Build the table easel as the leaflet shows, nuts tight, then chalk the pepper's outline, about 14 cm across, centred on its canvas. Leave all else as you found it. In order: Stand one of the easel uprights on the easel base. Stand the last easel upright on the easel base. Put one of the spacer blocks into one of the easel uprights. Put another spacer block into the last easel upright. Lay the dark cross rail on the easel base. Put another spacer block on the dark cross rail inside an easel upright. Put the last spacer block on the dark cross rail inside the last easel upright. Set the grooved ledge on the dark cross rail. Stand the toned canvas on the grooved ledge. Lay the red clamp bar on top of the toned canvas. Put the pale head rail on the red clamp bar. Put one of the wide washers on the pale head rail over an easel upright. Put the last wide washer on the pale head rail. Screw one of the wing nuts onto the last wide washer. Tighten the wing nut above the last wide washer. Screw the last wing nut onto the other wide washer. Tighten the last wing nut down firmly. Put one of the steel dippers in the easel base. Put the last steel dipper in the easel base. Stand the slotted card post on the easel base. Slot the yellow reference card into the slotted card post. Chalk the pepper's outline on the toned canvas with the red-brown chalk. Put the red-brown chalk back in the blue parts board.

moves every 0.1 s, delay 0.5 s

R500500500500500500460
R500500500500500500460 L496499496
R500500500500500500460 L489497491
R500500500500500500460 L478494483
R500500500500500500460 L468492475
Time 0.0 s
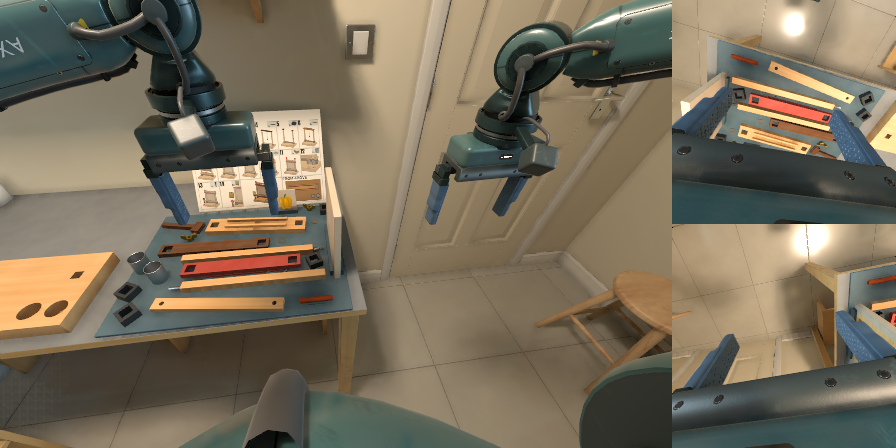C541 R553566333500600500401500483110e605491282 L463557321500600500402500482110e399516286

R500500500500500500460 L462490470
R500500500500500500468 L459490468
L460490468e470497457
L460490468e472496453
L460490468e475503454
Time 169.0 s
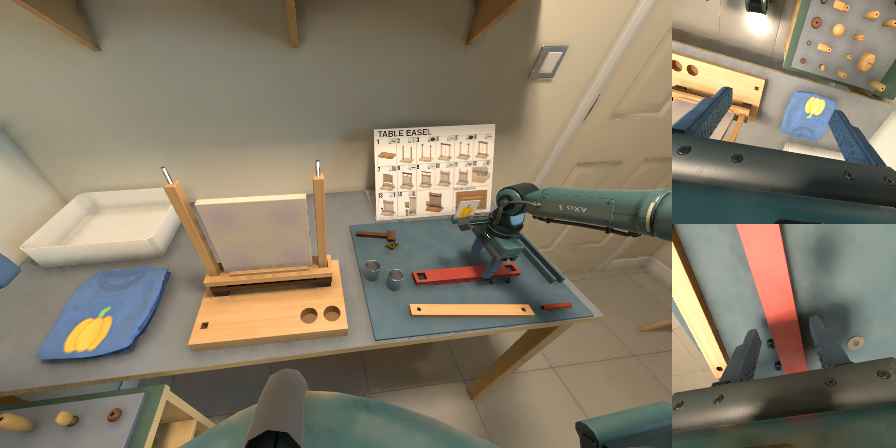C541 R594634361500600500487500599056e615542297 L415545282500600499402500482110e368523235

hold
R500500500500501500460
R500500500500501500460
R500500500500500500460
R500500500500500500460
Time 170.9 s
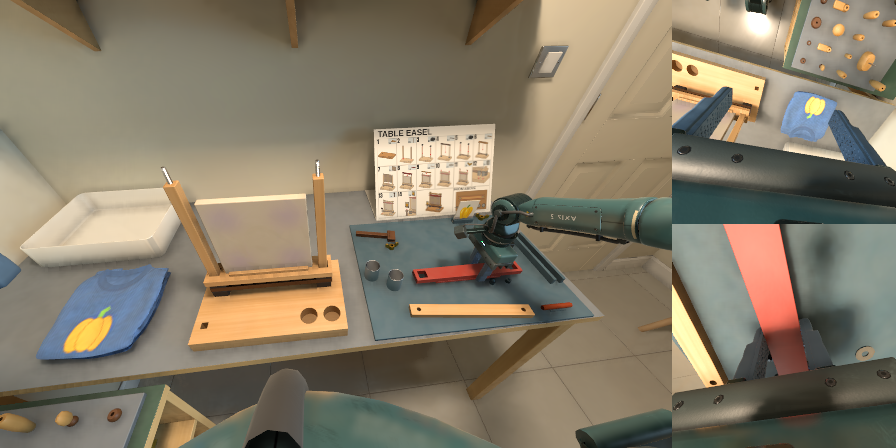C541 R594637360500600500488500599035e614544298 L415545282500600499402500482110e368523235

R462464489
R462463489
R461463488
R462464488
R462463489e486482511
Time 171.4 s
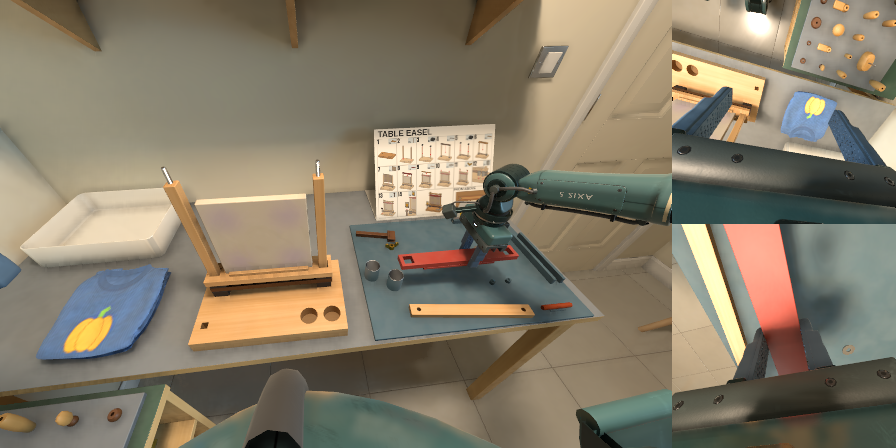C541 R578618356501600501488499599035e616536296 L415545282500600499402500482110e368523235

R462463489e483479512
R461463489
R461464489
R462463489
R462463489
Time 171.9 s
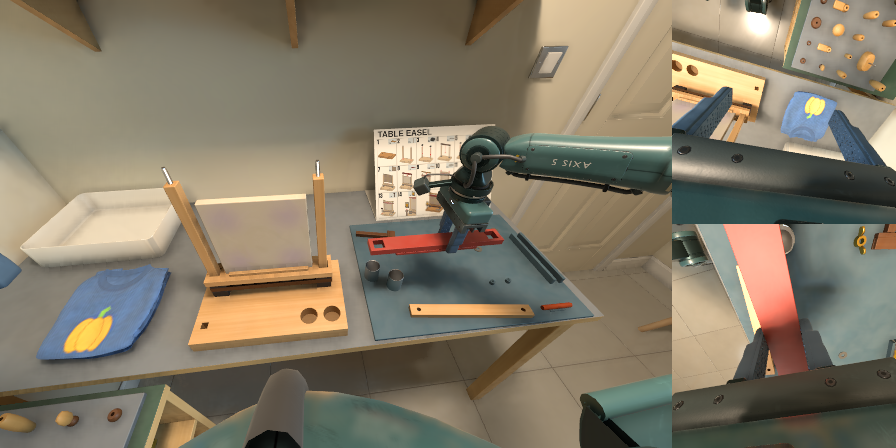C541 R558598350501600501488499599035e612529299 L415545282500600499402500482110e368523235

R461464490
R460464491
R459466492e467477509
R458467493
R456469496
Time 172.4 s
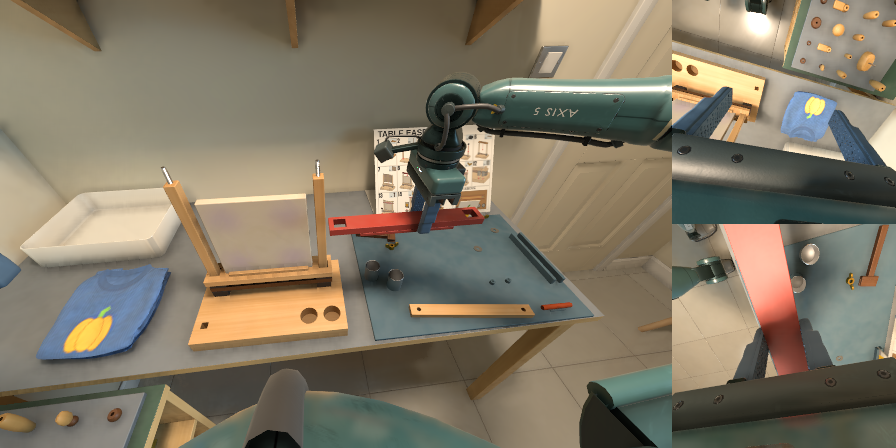C541 R535576343501600501488499599035e600517306 L415545282500600499402500482110e368523235

R455471498
R453474502
R451478505
R450485510
R450490514
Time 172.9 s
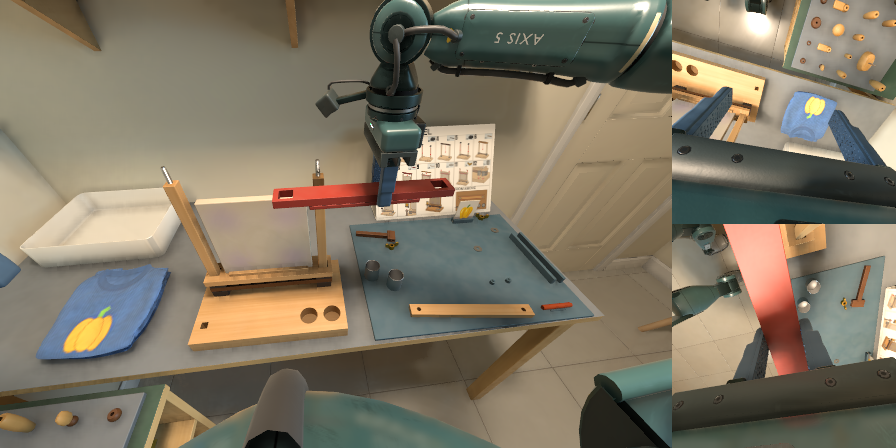C541 R516559339501600501489499599035e585507311 L415545282500600499402500482110e368523235

R451494517
R453496517
R464503514
R476509510
R489512506
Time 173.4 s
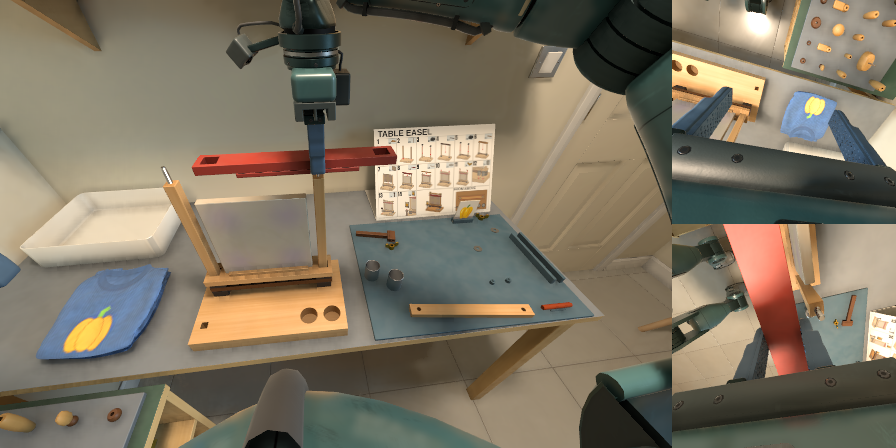C541 R490546340501600501489499599035e560501314 L415545282500600499402500482110e368523236

R497513502
R500508501
hold
hold
hold
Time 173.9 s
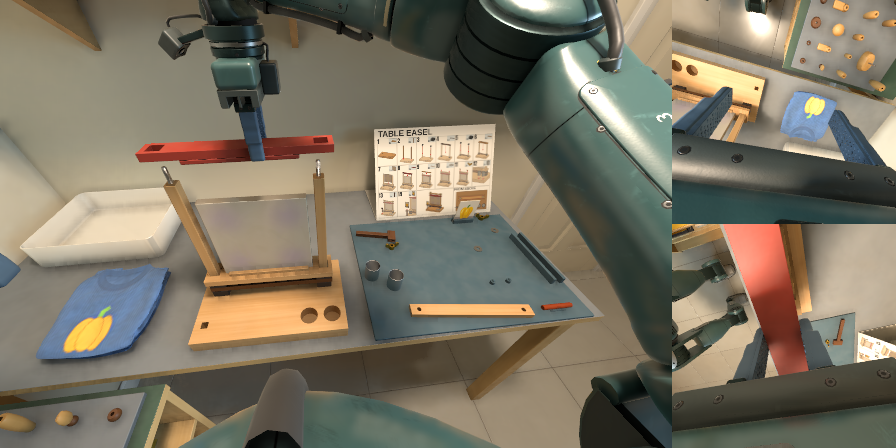C541 R468547348501600501489499599035e533506313 L415545282500600499402500482110e368523235

R500508500
R500516500500501500500
R500519501e504504503
R501516500
R501510500
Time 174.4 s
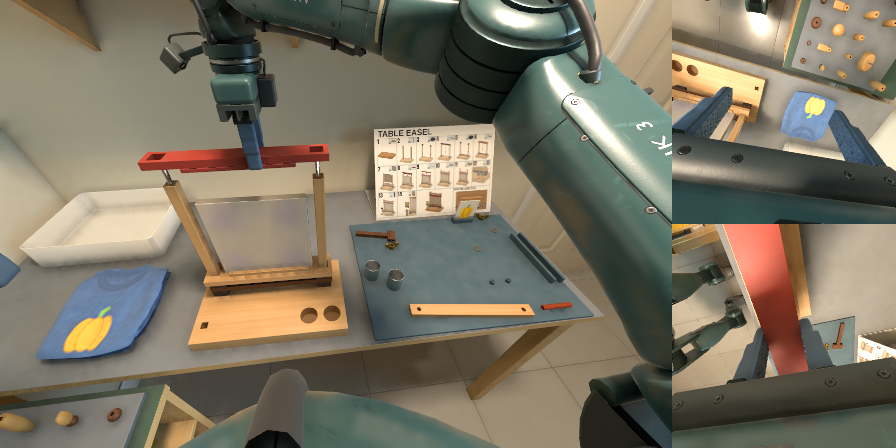C541 R467550348501600502489498599035e533507313 L415545282500600499402500482110e368523235

R500505500
R500503500
R500503500
R500504500
R500504500
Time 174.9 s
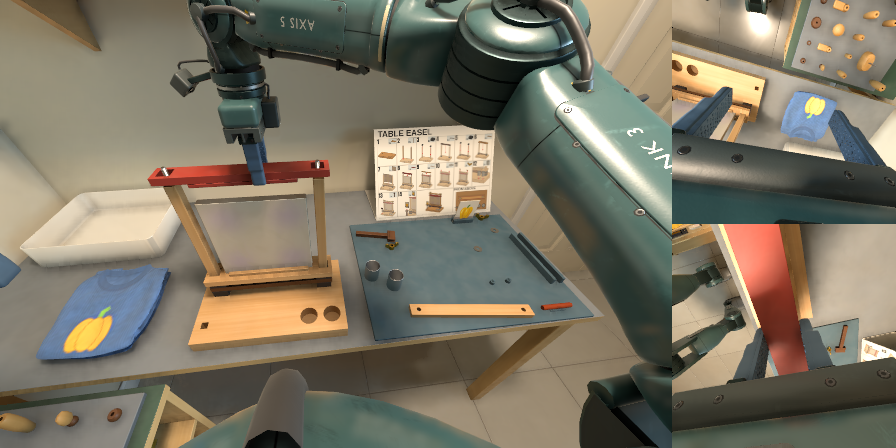C541 R468558348501600502490499599035e535509315 L415545282500600499402500482110e368523235

hold
hold
hold
R500506500
R500513500
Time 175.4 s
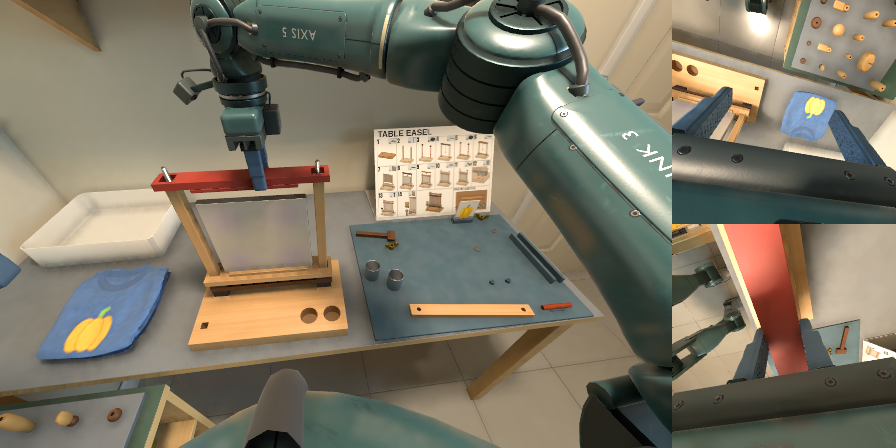C541 R468560348501600501490499599035e535510315 L415545282500600499402500482110e368523235

R500515500
R500513500
R500510500
R500507500
R500506500
R500505500
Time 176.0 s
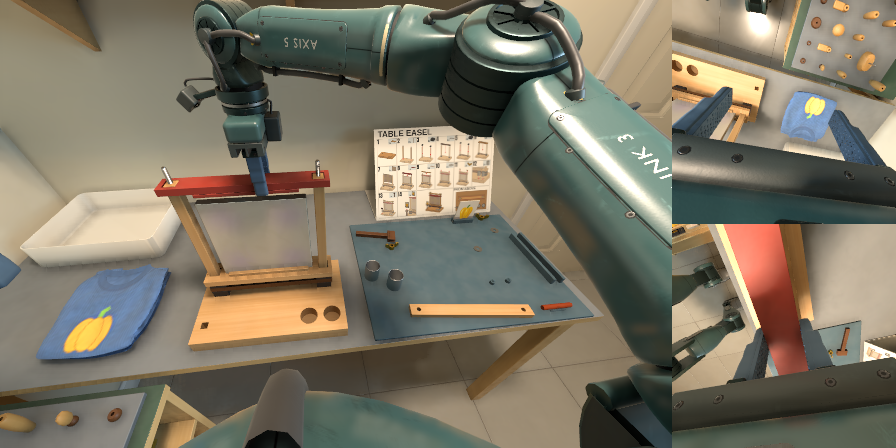C541 R468563348501600502489498599035e536511316 L415545282500600499402500482110e368523235

R500503501
hold
hold
R500501500500500500512
hold
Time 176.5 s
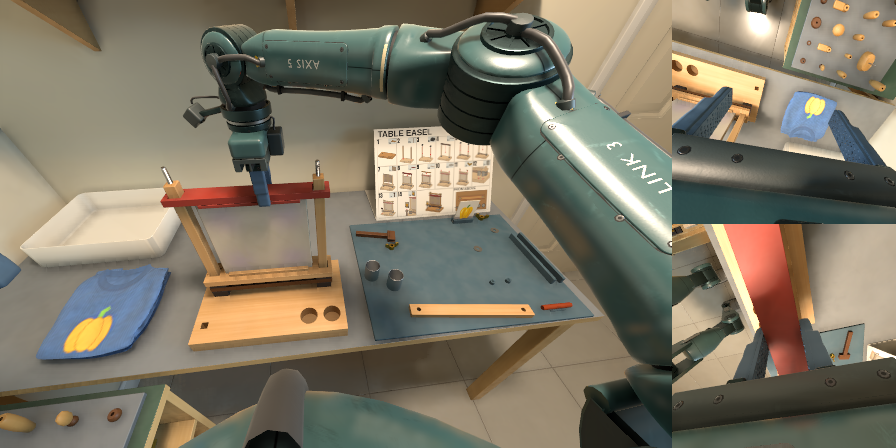C541 R468568348501600501489499599035e536513317 L415545282500600499402500482110e368523235

hold
hold
hold
hold
R500499500
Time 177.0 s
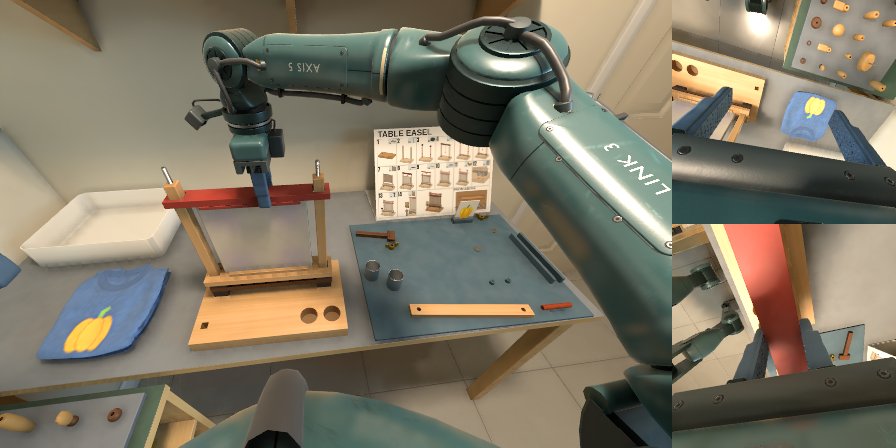C541 R468569349501600501489499599036e536514317 L415545282500600499402500482110e368523235

R500496500
R500492500
R500487499
R500483499
R500485500
R499489500
R500495500
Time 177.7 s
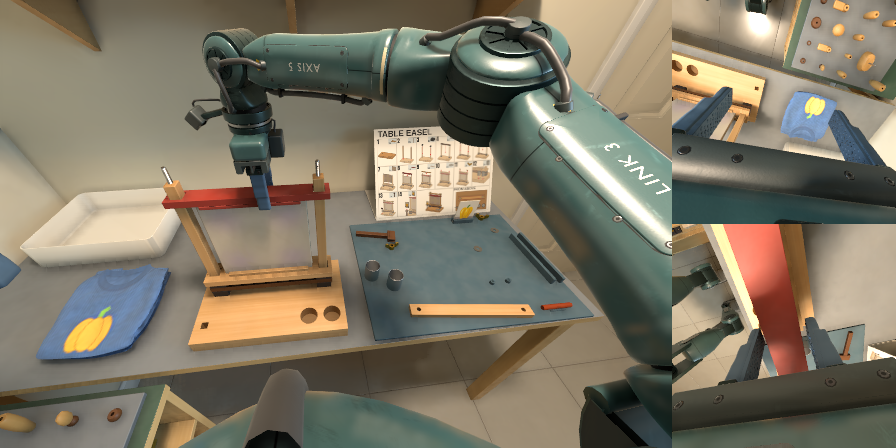C541 R468568349501600501490499599047e536514317 L415545282500600499402500482110e368523235

hold
hold
R500500500
R501499500
R505494501
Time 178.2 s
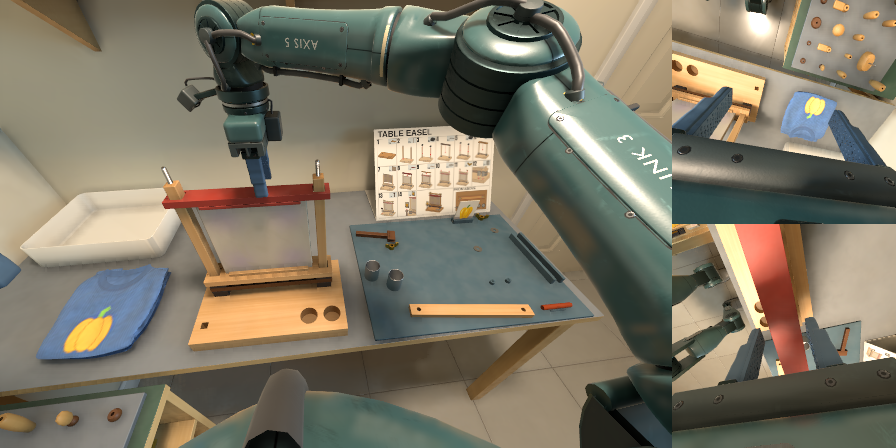C541 R468562348501600502490499599047e535511316 L415545282500600499402500482110e368523235

R513489501
R530492502
R546500503500501500500
R554504504
R555505504500501500500e552497500
R554505504500501499500e550499496
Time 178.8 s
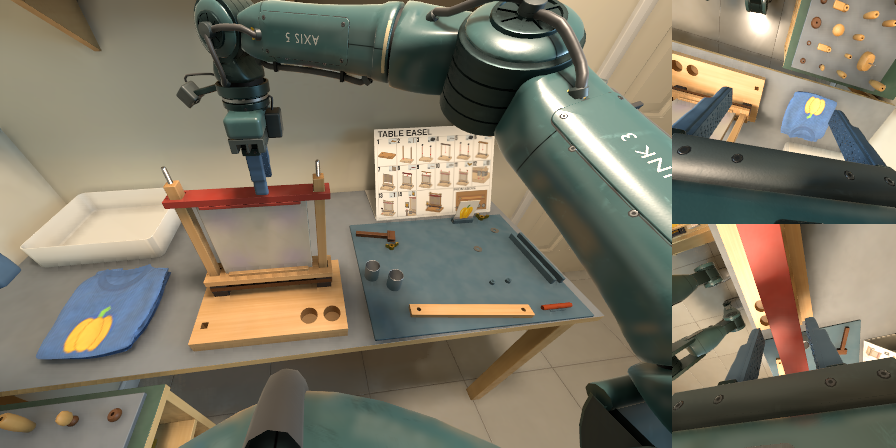C541 R469560349501600501490499599047e536510316 L415545282500600499402500482110e368523235

R554506503499502499500e548502494
R554510500e548505491
R552514497500501500500e547507489
R546522490500501500500
R541529483500502500500
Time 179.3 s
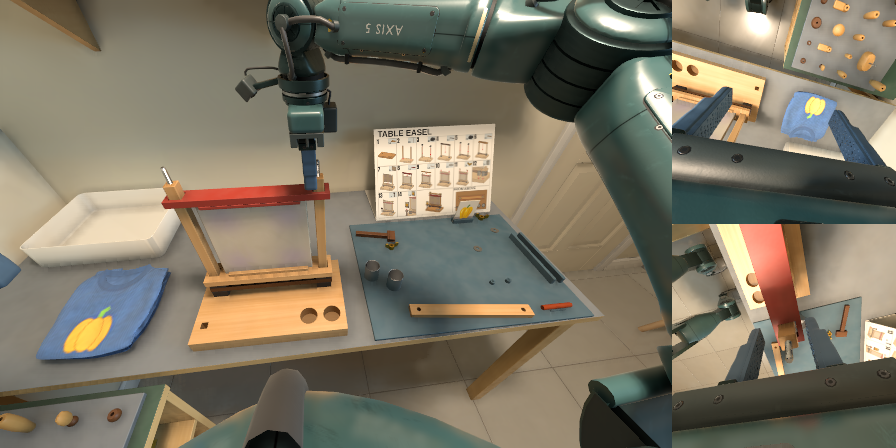C541 R492560350500600502491498600047e560508317 L415545282500600499402500482110e368523235

R539532482
R541531485500502499500
R544530487
R546528488499501500500
R546526489499501500500e535517473
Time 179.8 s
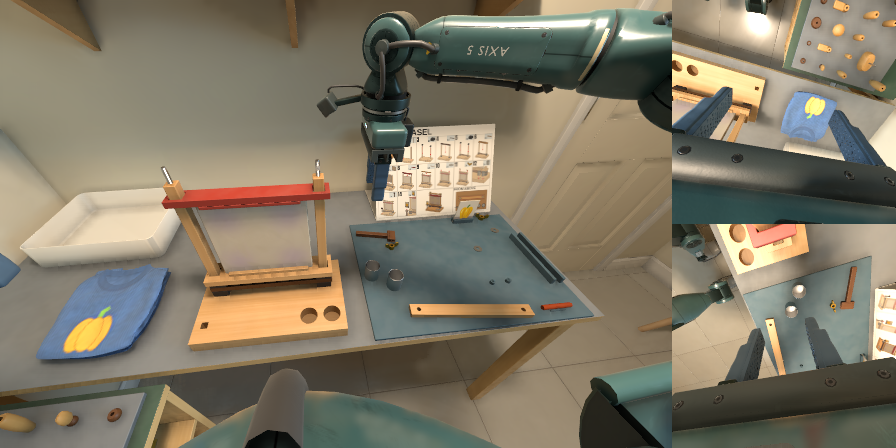C541 R520566349500600501493499600047e586511312 L415545282500600499402500482110e368523235

R547526490500502500500e531514471
R547526491e530518469
R548526491500501499500e528521468
R548527491499501499500e524520468
R546526491500502500500e521517466
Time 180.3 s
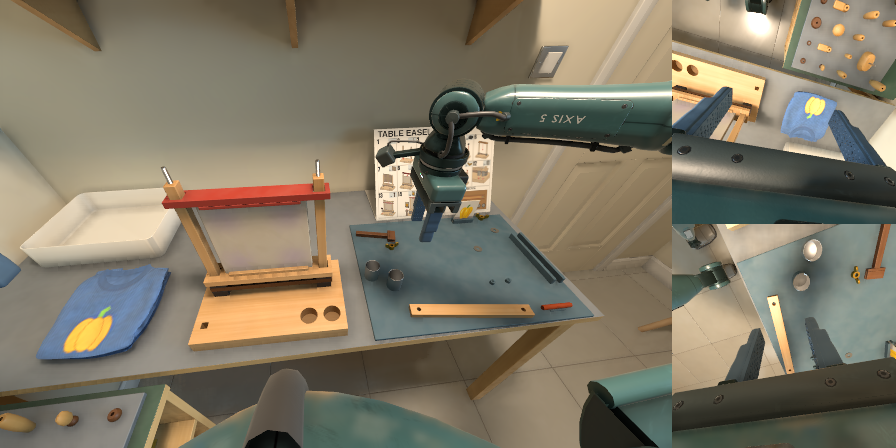C541 R542583341500600501496499600047e607521302 L415545282500600499402500482110e368523235

R541528492
R534528493
R521525496
R508519499
R501510500
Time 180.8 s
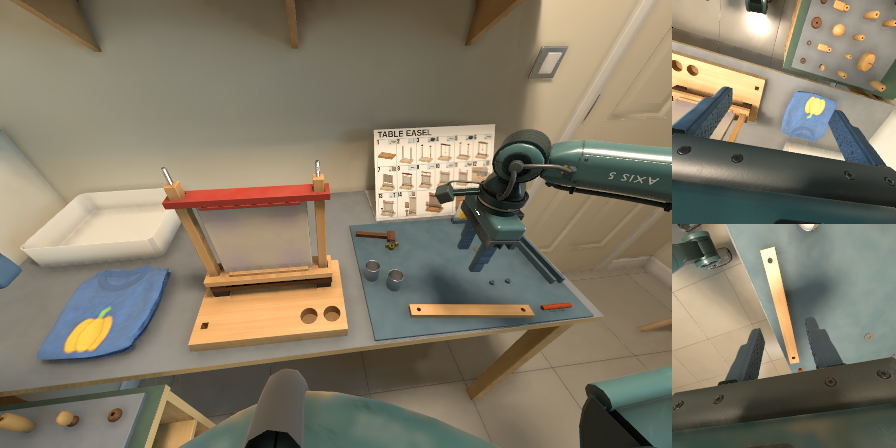C541 R568597336500600501498499600047e623531285 L415545282500600499402500482110e368523235

R499503500
hold
hold
R500508500
R500518500
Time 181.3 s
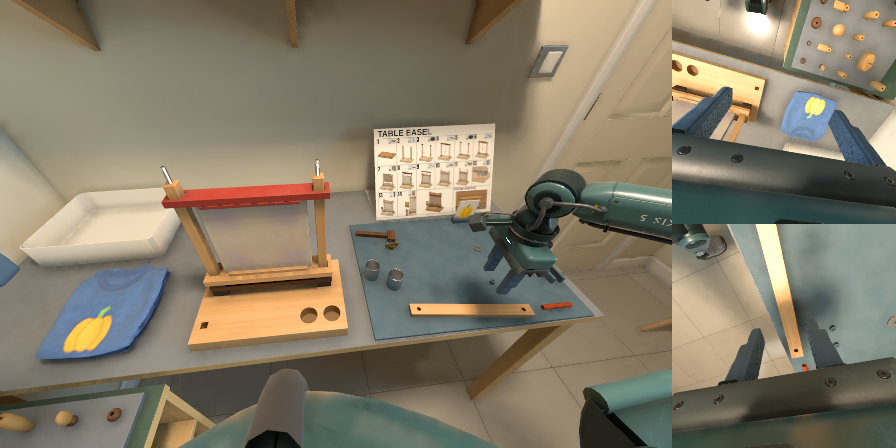C541 R583610333500600501499499600047e628537275 L415545282500600499402500482110e368523235

R501531500
R501541500
R500545500
R500541500500500500500e493511515 Le500500501
R500531500e494513510
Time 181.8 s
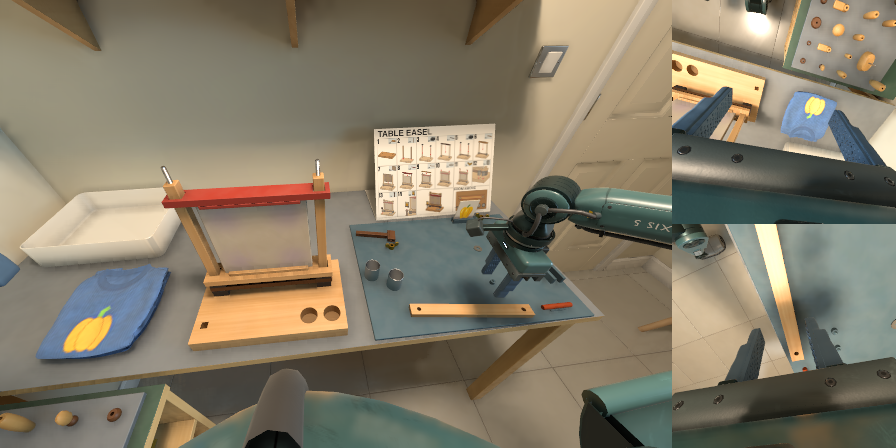C541 R582613333500600501499499600047e628537276 L415545282500600499402500482110e368523236

R500523500500500500500
R500516500
R500511500
R500506500
hold
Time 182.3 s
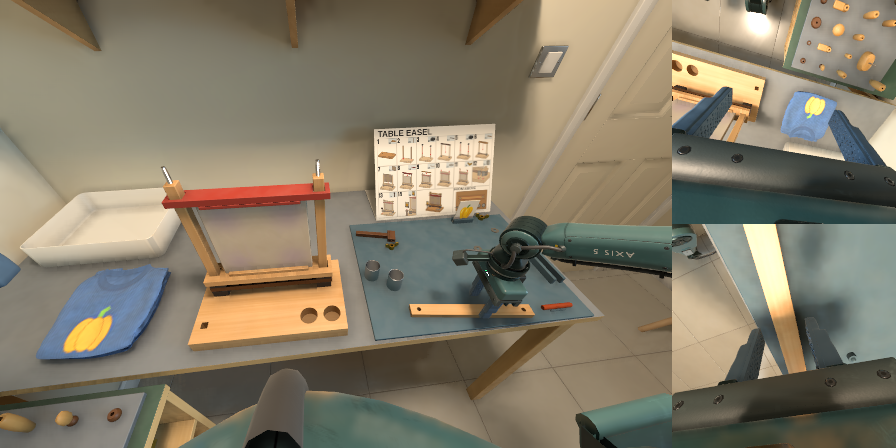C541 R582636333500600500499500600047e624542283 L415545282500600499402500482110e368524236

hold
R500500500500500500460
R500500500500500500460
R500500500500500500460
hold
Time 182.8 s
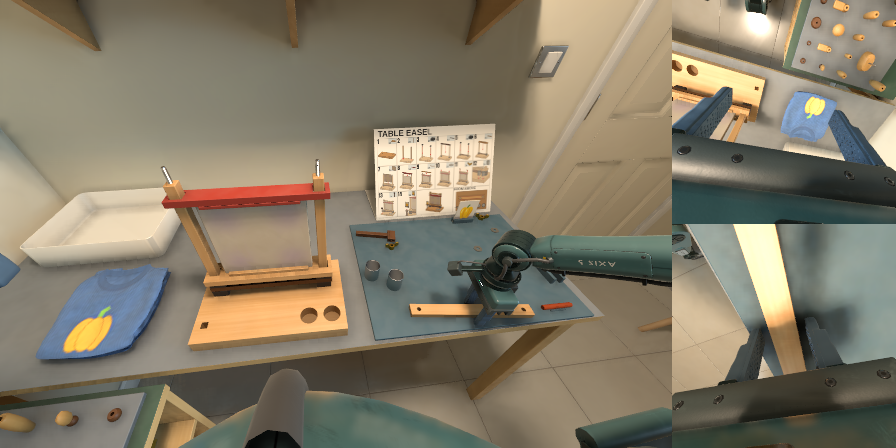C541 R582641333500600500499500600047e623543285 L415545282500600499402500482110e368524236

hold
hold
hold
hold
hold
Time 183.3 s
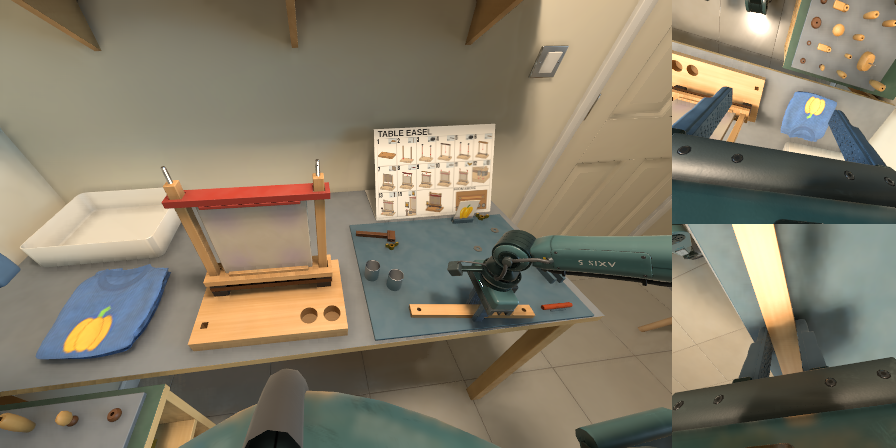C541 R582641333500600500499500600027e623543285 L415545282500600499402500482110e368524236

hold
R500492500
R498483500
R489473499
R477466499
R467464499
R460466499500499500500
R457467498
R457467498499499500500e484488523
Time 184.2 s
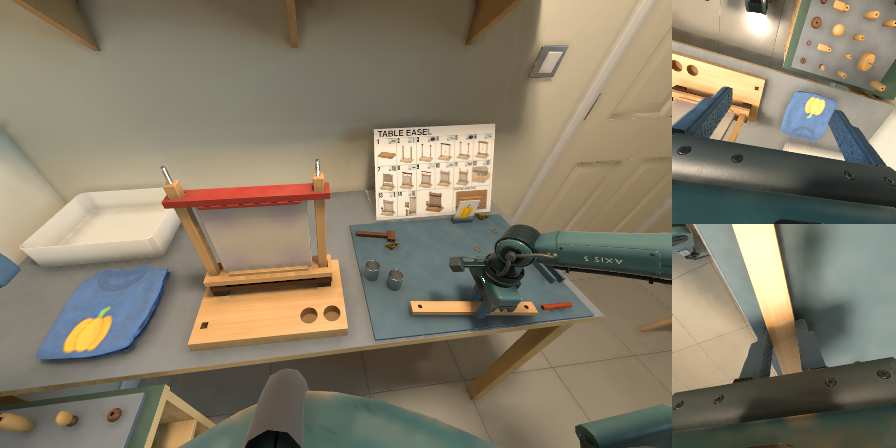C541 R582636333500600500499500600027e624543284 L415545282500600499402500482110e368524236

R457467498499498500500e482485525
R457467499e480485525
R457466499500499500500
R457467498500499500500
R457467498
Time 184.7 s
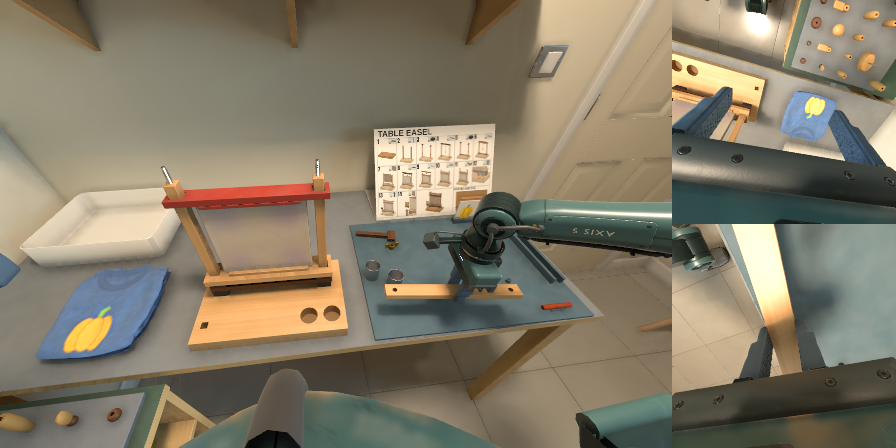C541 R562618332500600501498499600027e621539289 L415545282500600499402500482110e368524236

R457467498500498501500
R457467499e468480520
R458467499500499500500
R457466500500499500500
R457467501500498500500
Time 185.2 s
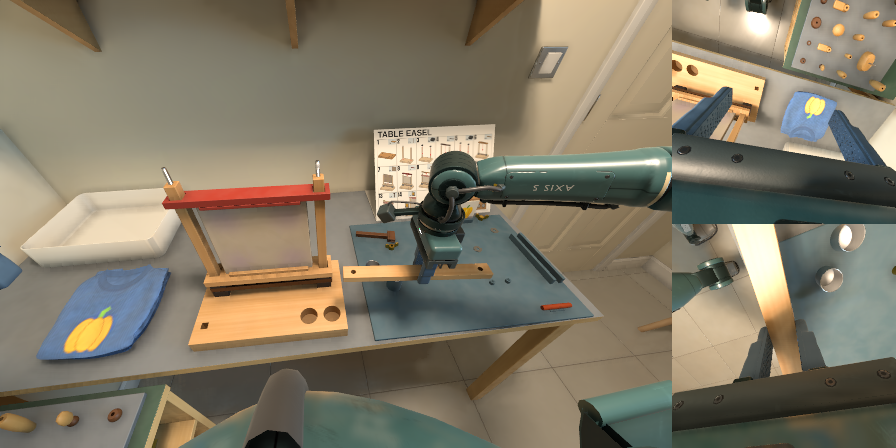C541 R537598330501600500496500600027e606530305 L415545282500600499402500482110e368524236

R457467502
R457467503
R457467505500499501500
R458468508
R457468511501498500500
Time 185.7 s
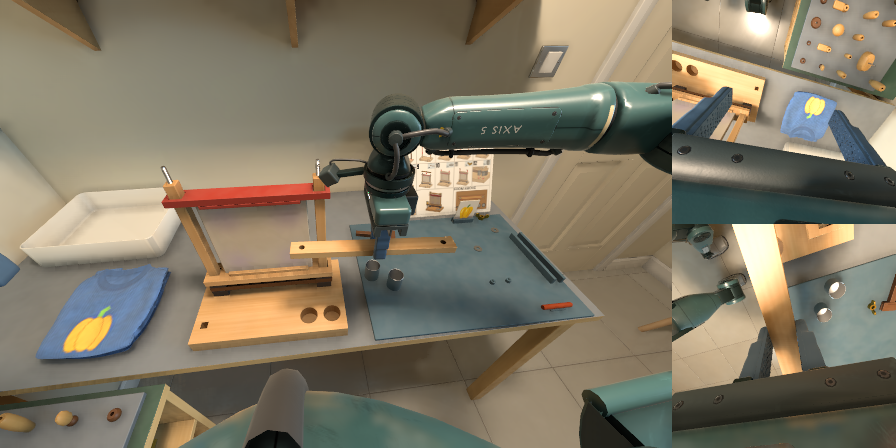C541 R514580330501600500493500600027e587519315 L415545282500600499402500482110e368523236

R457468513
R459469516
R460470520500499501500
R461472523
R462475523501499500500
